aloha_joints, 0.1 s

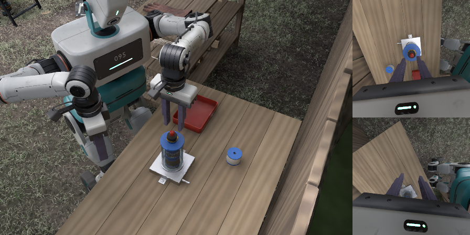R joints 137 46 -111 93 -58 103 -30, 428 -261 1047, -1 0 -100, -96 27 0, 52. L joints 116 -2 -86 56 110 -106 -8, 485 -29 1033, 0 0 -100, -93 -37 0, 38. Torso joints 242. Base. Camera 1009 -464 1819, -51 43 -74, 65 76 0
[2.017, -0.030, -1.508, 0.969, 1.918, -1.854, -0.132, 0.30, 2.387, 0.807, -1.930, 1.623, -1.010, 1.802, -0.523, 0.41, 0.242, 0.000, 0.000, 0.000]

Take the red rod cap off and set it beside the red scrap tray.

[2.009, -0.033, -1.510, 0.974, 1.914, -1.846, -0.125, 0.30, 2.391, 0.806, -1.937, 1.623, -1.007, 1.799, -0.460, 0.41, 0.242, 0.000, 0.000, 0.000]
